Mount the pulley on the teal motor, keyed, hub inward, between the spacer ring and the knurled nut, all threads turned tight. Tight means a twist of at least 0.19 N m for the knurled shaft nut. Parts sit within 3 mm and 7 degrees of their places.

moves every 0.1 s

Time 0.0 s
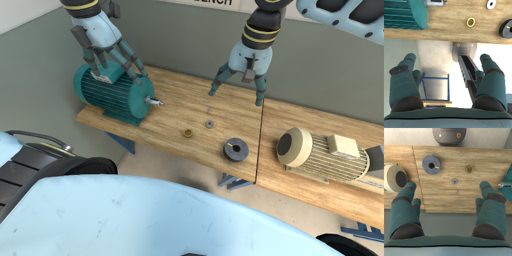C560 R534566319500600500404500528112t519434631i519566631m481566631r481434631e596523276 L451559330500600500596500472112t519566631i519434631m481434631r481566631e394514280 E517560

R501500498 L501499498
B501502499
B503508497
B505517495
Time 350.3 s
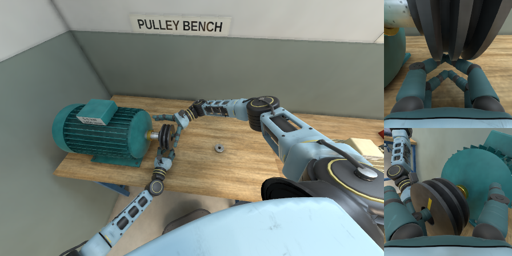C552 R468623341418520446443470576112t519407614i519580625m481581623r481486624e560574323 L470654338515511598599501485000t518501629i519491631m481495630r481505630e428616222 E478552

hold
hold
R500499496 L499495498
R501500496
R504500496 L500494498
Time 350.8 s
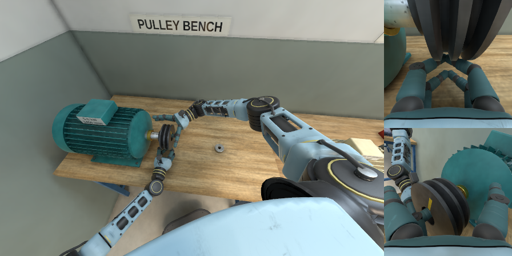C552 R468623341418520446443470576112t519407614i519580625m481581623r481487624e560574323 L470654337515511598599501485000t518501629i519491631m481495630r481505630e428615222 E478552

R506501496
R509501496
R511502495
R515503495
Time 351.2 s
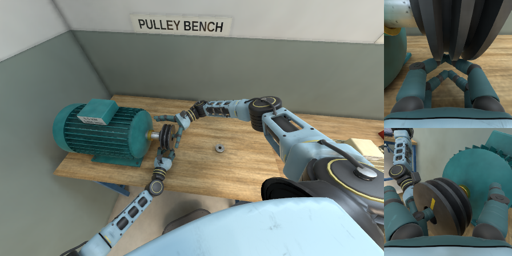C552 R470624340418520446443470576112t519407614i519580625m481581623r481492623e563574323 L471654337515511598599501485000t518501629i519492631m481495630r481505630e429616222 E478552

R520505495
R523505495
R522504495499501499500
R517502496498504499500
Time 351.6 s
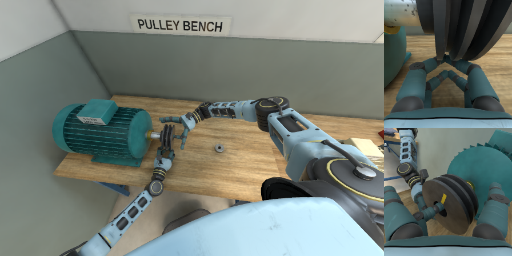C552 R476625340418520447443470577112t519407614i519580625m481581623r481490623e567573322 L470654337515511598599502485000t517501629i519491631m481495630r481505630e428616222 E478552

R511503495496508500500 Lt501483489
R509504495494513502500 Lt501482489
R508506495493516503500m500500501
R509506495492519503500
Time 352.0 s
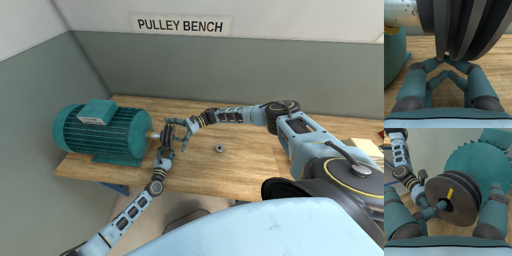C552 R479627339410515459456475587112t519407614i519580625m481581623r481490623e575575320 L470654337515511598599502485000t517501629i519492631m481495630r481505630e428615222 E478552

R509507495491520503500 Lt502483489
R509507495490521504500
R509507495490521504500
R508507495491521504500
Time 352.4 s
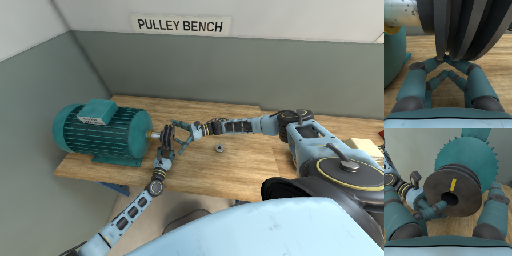C552 R482630339402507482481486597112t519407614i519580625m481581624r481490623e585579314 L470654337515511598599502485000t517501629i519492631m481495630r481505630e428615222 E478552

R508507494491520504500
R508506494491519504500
R507506495492518503500
R506504496494514502500
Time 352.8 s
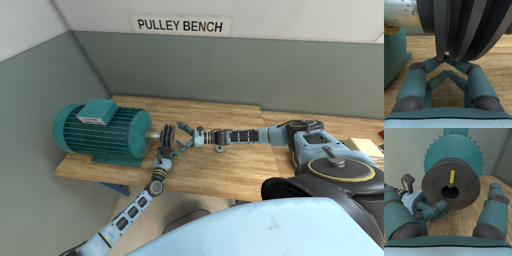C552 R484632338400503504504496600112t519407614i519580625m481581624r481490623e592583308 L470654337515511598599502485000t517501629i519492631m481495630r481505630e428615222 E478552

R504503496496510501500
R502501497498505501500
R501500497
hold
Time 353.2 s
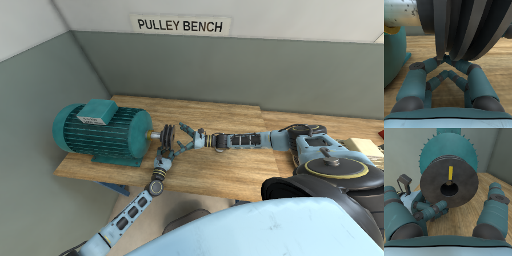C552 R485633338401502510510499599112t519407614i519580625m481581624r481490623e594585305 L470654337515511598599502485000t517501629i519492631m481495630r481505630e428615222 E478552

hold
hold
hold
R501499496
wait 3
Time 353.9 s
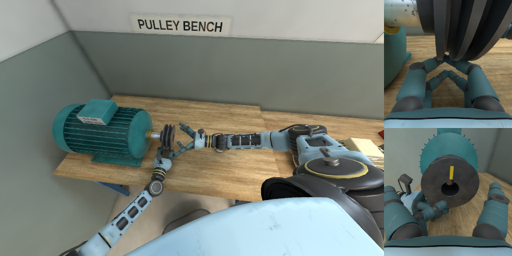C552 R485633338401502510510499599112t519407614i519580625m481581624r481490623e594585305 L470654337515511598599502485000t517501629i519492631m481495630r481505630e428615222 E478552

Rt500504503i500507493m500503496r500470508
Rt500512507i500500497m500497500
Ri500499499m500496501r500474507
Rt500511506i500492504m500492504
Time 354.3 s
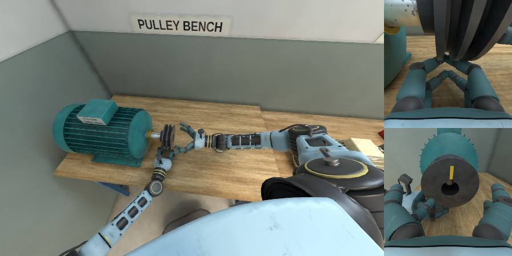C552 R485634338401502510510499599112t519418621i519581622m481579623r481464631e594585305 L470654337515511598599502485000t517501629i519492631m481495630r481505630e428615222 E478552

Rt500512507i500490506m500486508
Rt500512508i500486508
Rt500511507i500488507m500489505
Rt500510505i500489504m500490502
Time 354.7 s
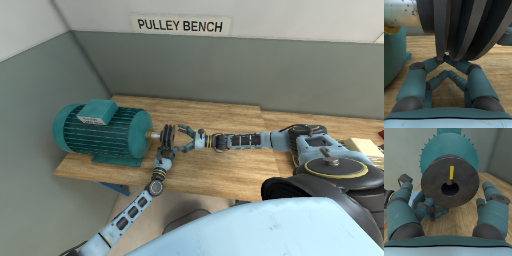C552 R485634338401502510510499599112t519430629i519568630m481566630r481461631e594585305 L470654337515511598599502485000t517501629i519492631m481495630r481505630e428615222 E478552

Rt500511503i500489502m500488501
Rt500510502i500488501m500487501
Rt500513500i500487500m500488500
Rt500512500i500488500m500488500
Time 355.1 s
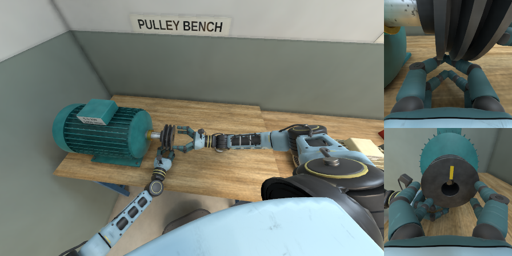C552 R485634338401502510510499599094t519444631i519554631m481552631r481461631e594585305 L470654337515511598599502485000t517501629i519492631m481495630r481505630e428615222 E478552

Rt500511500i500489500m500489500
Rt500512500i500488500m500489500
Rt500511500i500490500m500495500
Rt500504500i500495500m500496500
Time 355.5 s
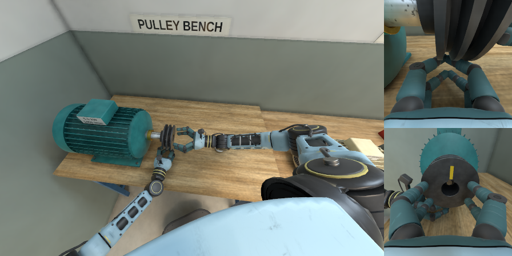C552 R485634338401502510510499599068t519458631i519542631m481542631r481461631e594585305 L470654337515511598599502485000t517501629i519492631m481495630r481505630e428615222 E478552

Ri500499500m500499500
Rt500503500i500494500m500493500r500506500
Rt500503500i500498500m500498500r500499500
Rt500504500i500493500m500494500r500506500
R500498497t500501500i500501500m500501500r500497500
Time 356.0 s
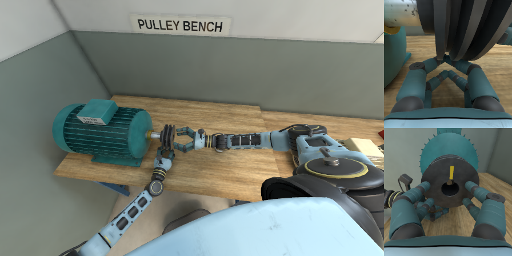C552 R485634338401502510510499599062t519461631i519539631m481538631r481463631e594585305 L470654337515511598599502485000t517501629i519492631m481495630r481505630e428615222 E478552

R498495498500501502500i500501500
R495493499499501503500 L501491500
R493492500
R493493499
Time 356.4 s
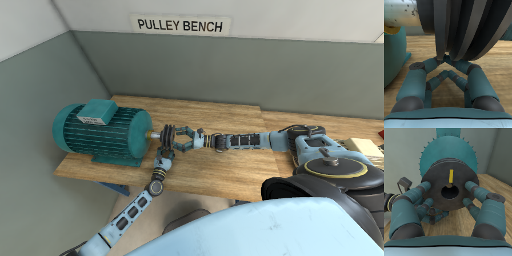C552 R483632338401500511511500599062t519461631i519539631m481539631r481461631e593586305 L470654337515511598599502485000t517501629i519492631m481495630r481505630e428615222 E478552

R493495499
R492496498 L501491501t502482489
R492497499
R492498499 L500492501
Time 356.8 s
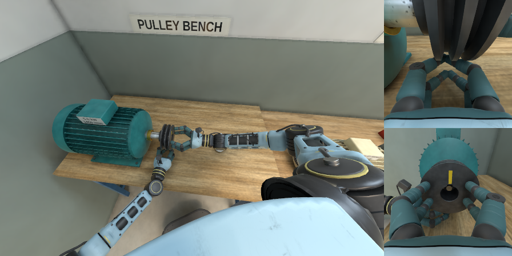C552 R481631338401499510510500599063t519460631i519539631m481539631r481461631e592586305 L470654337515511598599501485000t517500629i519491631m481495630r481505630e428615222 E478552

R493498499t499501500 L499492500
R493498499 L498492500
R493498499 L498492500
R493498499 L498492500
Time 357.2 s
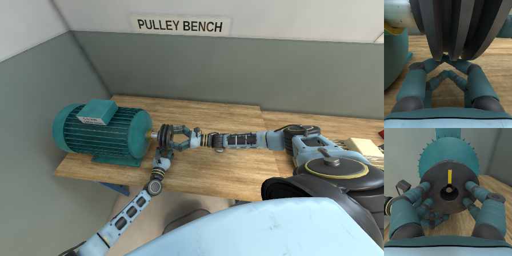C552 R480631339401499510510500599063t518460631i519539631m481539631r481461631e591587306 L468654338515511598599501485000t518500629i519491631m481495630r481505630e427615222 E478552

R494498499 L499492500
Rt500501500
hold
hold
R496498498 L501492500
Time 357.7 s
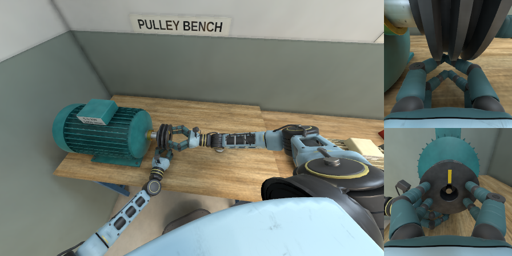C552 R479631339401499510510500599062t518461631i519539631m481539631r481460631e590587306 L468654338515511598599501485000t518500629i519491631m481495630r481505630e427615222 E478552

R494498498 L499492500
R492498499 L497493500
R491498499 L496493501
R491498499 L497494501
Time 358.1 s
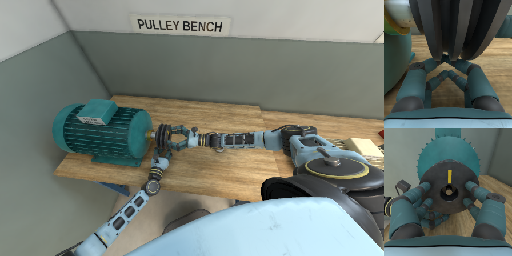C552 R477631339401500511511500599062t518461631i519539631m481539631r481460631e589588306 L466654338515511598599501485000t518500629i519491631m481495630r481505630e425615222 E478552

R490498499t501501501r500500499 L497494500
R490498499 L499496499
R490498499 L500498498501500501500
R489498499 L501498492t501483489
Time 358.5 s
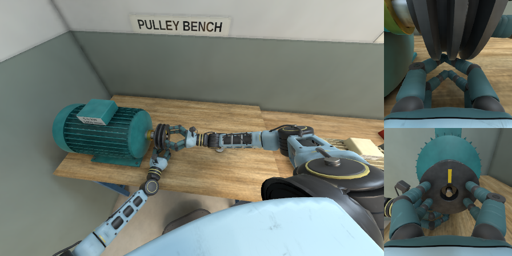C552 R475631339401500510510500599062t519461631i519539631m481539631r481461630e587588307 L464654338514510598599501485000t518500629i519491631m481495630r481505630e424614223 E478552

R489498499r500500501 L500498485
R488498500 L498497475
R488499500t500499500 L496497466
R488499500 L494496456e484495470
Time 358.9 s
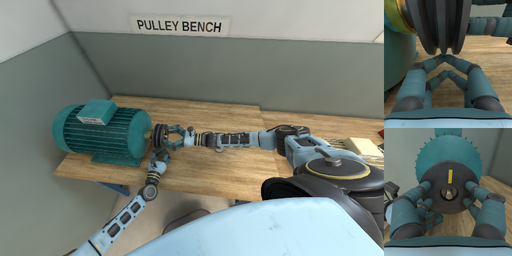C552 R472631340401499510510500599062t519461631i519539631m481539631r481460631e584589308 L464653332514510598599501486000t518500629i519491631m481495630r481505630e421614217 E478552

R488499500m500501500 L493500451m500530479e481492467
R488499500 L492498449
R489499500t499499500 L492493450
R490498500 L493485453
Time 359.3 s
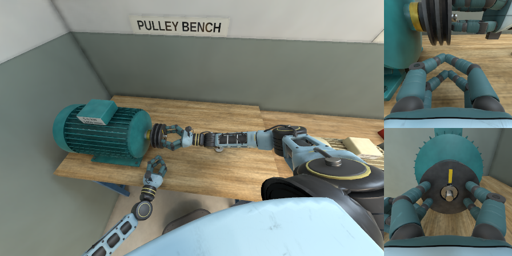C552 R470632341401499510510500599062t519461631i519540631m481540631r481461631e582590309 L462651316514510598599502486000t518500629i519491631m481495630r481505630e415611206 E478552

R491498500 L494480458
L495477466
L496478473t500486491i500529481m500527482r500473482
L496482481t500492496i500521489m500518490r500482490
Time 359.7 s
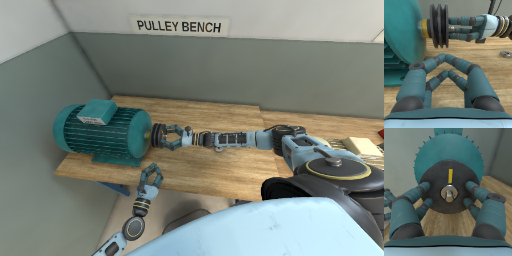C552 R469632341401500510510500599063t518460631i519540631m481540631r481460631e582590309 L460643304514510598599502485000t518500629i519491631m481495630r481505630e409605195 E478552

Rm500499500 L497487488t500499499i500511495m500508496r500492496
L498492493t500503501i500504498m500502499r500498499
Lt500502500i500503498m500502499r500498499
Rt500500499 Lm500502498
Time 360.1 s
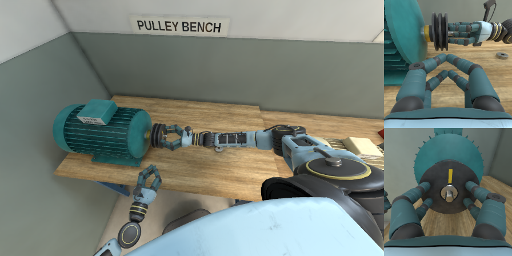C552 R469632341401500510510500599063t518460631i519539631m481540631r481460631e582590309 L460639301514510598599502485000t518504630i519491631m481494631r481506631e407603192 E478552

R492498499r500501500 Lt500500499
hold
Rt500500501
Ri500499500
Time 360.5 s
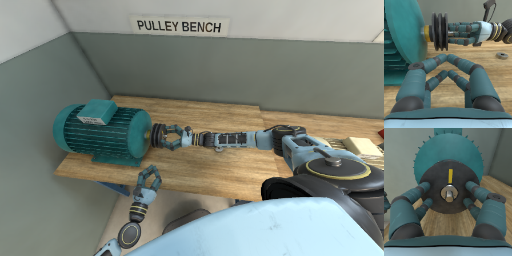C552 R469632341401500511511500599063t518460631i519540631m481540631r481461631e582590309 L460639301514510598599502485000t518505629i519491631m481493630r481506630e407603192 E478552

L497500499i500503499m500503499
Rr500501501 L496500499
Lt500499500
Li500504499
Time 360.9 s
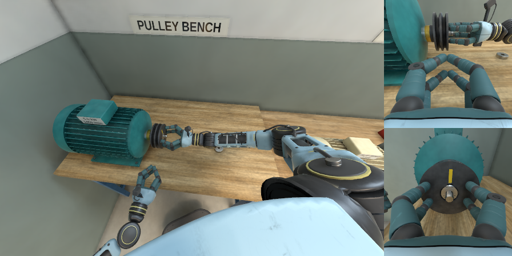C552 R469632341401500510510500599063t518460631i519539631m481540631r481461631e582590309 L460639301514510598599502485000t518505629i519491631m481493630r481506630e407603192 E478552

hold
hold
R499492499t501493500i500507501m500506501r500493501
R505484498t501492500i500508501m500508501r500492501 Lt500498500
R508469498t501491499i500509500m500508500r500491500 L498500498
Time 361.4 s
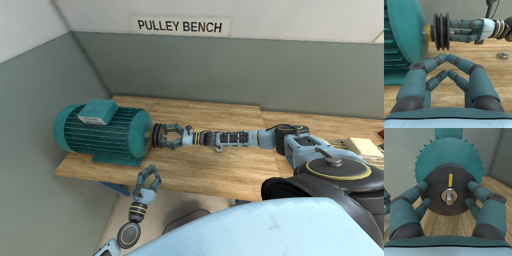C552 R471628340401500511511500599074t519454631i519545632m481545632r481455632e585589309 L460640301515510598599502485000t518505630i519491631m481493630r481506630e408603192 E478552

R513458497t500497500i500504500m500504500r500493500 Lm500504499
R529461495t499500500i500501499m500501499r500499499 Li500504498
R546472494i500499500m500499500
R560485493502497499500
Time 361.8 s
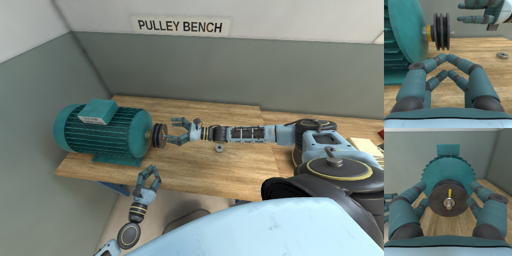C552 R482616339401500511511500599078t518453631i519547631m481547631r481453631e596580307 L460639300515510598599502485000t518504630i519491631m481493631r481506630e408603192 E478552

R563494493506494497500t500501500i500499500r500501500
R554501496513486493500r500501500
R541508499519479489500
R531512502523475486500
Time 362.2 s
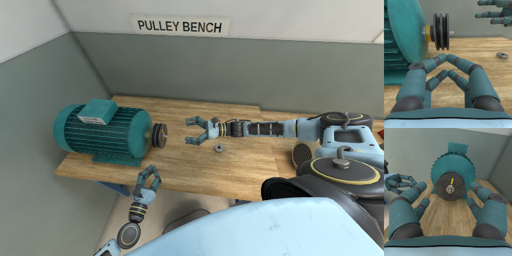C552 R500617339400508495494483598076t518454631i519546631m481546631r481454631e605569304 L460639300515510598599502485000t518504630i519491631m481493631r481506630e408603192 E478552

R527514503525473484500
R525514503525473484500
R525513503525473483500
R525513502525473483500
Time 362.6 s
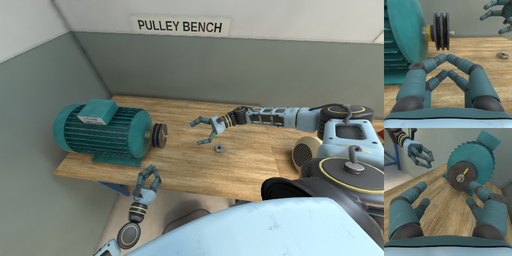C552 R509622339410531471460460582076t518454631i519546631m481546631r481454631e604566307 L460639300514510598599502485000t518504630i519491631m481493631r481506630e408603192 E478552

R524513502526473483500
R523513502526473483500e491488512
R523512502526472483500
R524512502526473483500
